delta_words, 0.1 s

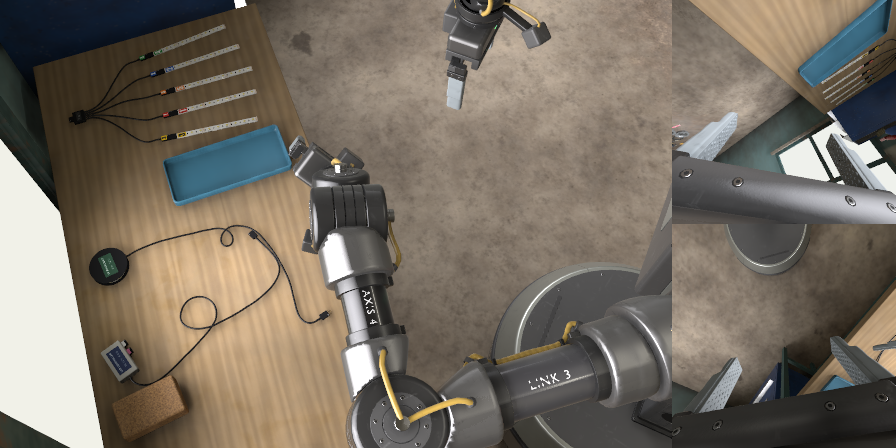R 149 885 695, 0 100 0, -45 0 -89, 110. L -58 973 590, -11 73 68, -77 -50 41, 110. Camera 1145, -5 89 45, 100 5 0

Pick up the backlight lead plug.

R up 1 L right 13 down 27 near 6 tipnear 15 cw 3 tipleft 5
